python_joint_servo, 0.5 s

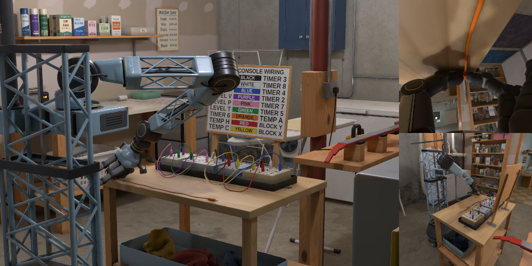R joints 49 87 52 129 -95 20 -104, 464 208 8, -6 65 -76, -99 6 13, 4, tips 0 -16 157, 30 117 163, 0 12 160, -30 114 166. Torso joints 678. Base. Camera -1437 -1426 607, 83 53 -16, 53 -85 -1
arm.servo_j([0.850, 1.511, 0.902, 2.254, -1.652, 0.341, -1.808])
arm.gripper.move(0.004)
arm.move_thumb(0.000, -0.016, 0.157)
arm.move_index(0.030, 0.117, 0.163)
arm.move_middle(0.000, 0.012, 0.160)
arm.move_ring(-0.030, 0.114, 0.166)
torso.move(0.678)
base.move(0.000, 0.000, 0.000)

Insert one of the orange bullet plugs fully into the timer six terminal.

arm.servo_j([0.863, 1.464, 0.940, 2.288, -1.581, 0.354, -1.828])
arm.gripper.move(0.000)
arm.move_thumb(0.000, 0.002, 0.145)
arm.move_index(0.030, 0.102, 0.173)
arm.move_middle(0.000, -0.020, 0.137)
arm.move_ring(-0.030, 0.107, 0.171)
torso.move(0.677)
